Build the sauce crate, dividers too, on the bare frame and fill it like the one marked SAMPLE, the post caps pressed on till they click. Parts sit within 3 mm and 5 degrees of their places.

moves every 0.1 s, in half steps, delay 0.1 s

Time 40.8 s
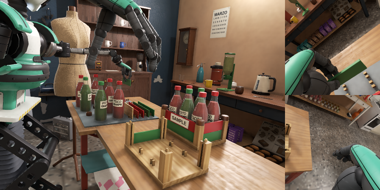C512 R492503342501600500599499489096t515488623i521606624m504606625r487607622l472604602e398478300 L475545602504600503411505454001t515462625i524446626m506446626r490457556l478459551e376499552

L500502500
R500504500
hold
R500498500 Li498506497l500499500
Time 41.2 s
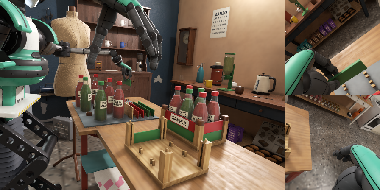C512 R492503342500600500599500489096t515488623i521606624m504606625r487607622l472604602e397474301 L475545602504600503411505454001t515462625i524446626m506446626r490457556l478459551e376499552

B500498502
B502488509
B505473520
B508461529
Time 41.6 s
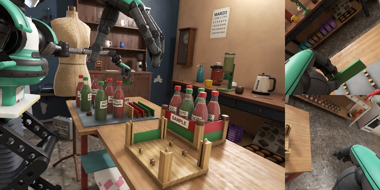C512 R495502342501600499600499492096t515488623i521606624m504606625r487607622l472604602e402474297 L471546602505600502412505452001t515462625i523445625m506446626r490457556l478458551e375499547

B508460530
B507468524
B504482513
L493508515497500500500 B506489510
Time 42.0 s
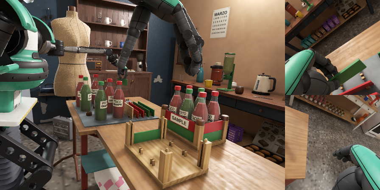C512 R509504334500600500600500498096t515488623i521606624m504606625r487607622l472604602e416474286 L467544592504600504416506446001t515462625i523446625m506446626r490457556l478458551e372499535

B514483517
B525471528
L513494488 B531462533
R520514481503500503500 B531462533
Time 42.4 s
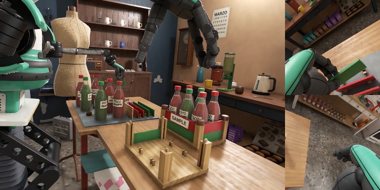C512 R523502339501600499600499505096t515488623i521606624m504606625r487607622l472604602e436474282 L464545593504600503420505441001t515462625i523445625m506446626r490457556l478458551e376499527

B525468528
R489492508 B515482517
hold
hold
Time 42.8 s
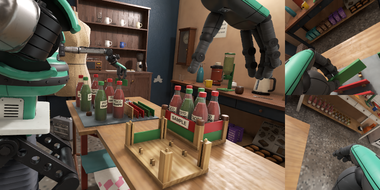C512 R538504339500600500599500511096t515488623i521606624m504606625r487607622l472604602e452474279 L465545590503600504423504437001t515462625i523445625m506446626r490457556l478458551e379499520

hold
hold
hold
hold
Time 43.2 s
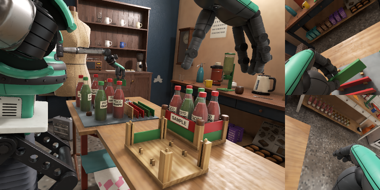C512 R537503339500600500599500511096t515488623i521606624m504606625r487607622l472604602e452474279 L464545590503600503423505437001t515462625i523445625m506446626r490457556l478458551e379499520

hold
hold
hold
hold
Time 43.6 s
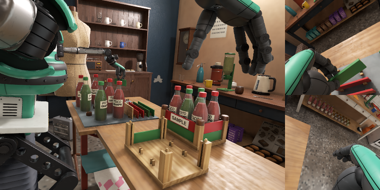C512 R536503340500600500599500511096t515488623i521606624m504606625r487607622l472604602e452474279 L464545590503600503423505437001t515462625i523445625m506446626r490457556l478458551e379499520

L511496473500506500500
L520494448500512500500
L528490422500520500500
L534488405501524499500
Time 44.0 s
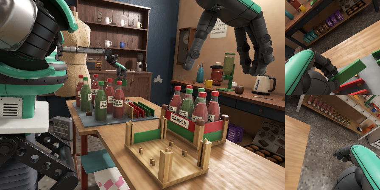C512 R536503339500600500599500511096t515488623i521606624m504606625r487607622l472604602e452474279 L468544579504600503417505445001t515462625i523445625m506446626r490457556l478458551e376497519

L540486394501526499500
L541488392500526500500
L541488392500526500500
L541488392500526500500
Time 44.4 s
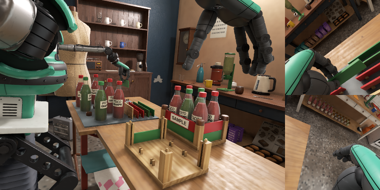C512 R537503339500600500599500511096t515488623i521606624m504606625r487607622l472604602e452474279 L475542559504600504409506459001t515462625i523445625m506446626r490457556l478458551e372495518

L541486392500526500500
L541486392500528500500
L541488392500528500500
L541488392500526500500
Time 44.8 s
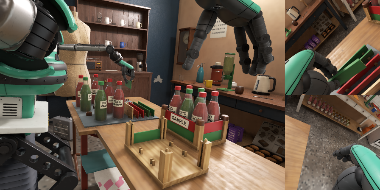C512 R536503339500600500599500511096t515488623i521606624m504606625r487607622l472604602e452474279 L484539537505600505403506477001t515462625i523445625m506446626r490457556l478458551e374497519

L541488392500526500500
L540488394501526499500
L540488394501526499500e542516507
L539488392500526500500
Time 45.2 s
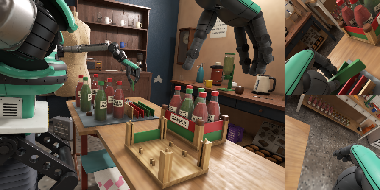C512 R536503339500600500599500511096t515488623i521606624m504606625r487607622l472604602e452474279 L493537512506600505400506497001t515462625i523445625m506446626r490457556l478458551e381501520

L541488392500526500500
L541492392500526500500
L541492392500528500500
L539494392500528500500
